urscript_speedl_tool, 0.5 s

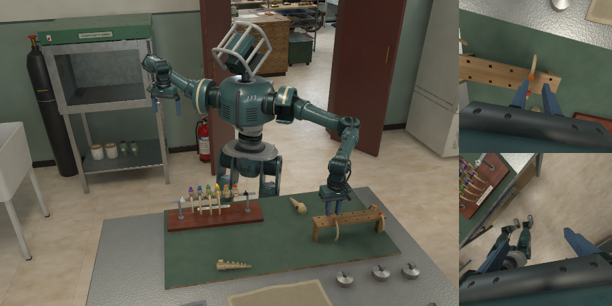R -316 665 1608, 0 100 0, -93 0 36, 110. L 370 918 1145, 0 100 1, -99 0 -16, 28. Base. Camera 1079, -2 49 87, 100 3 0

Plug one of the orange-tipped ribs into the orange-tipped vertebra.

speedl(in_tool([0.000, 0.000, 0.000, 0.00, 0.00, 0.00]), a=5) # right
rq_move(0) # right
speedl(in_tool([0.011, -0.017, 0.004, 0.00, 0.00, 0.00]), a=5) # left
rq_move(190) # left
set_base([0.000, 0.000, 0.000])
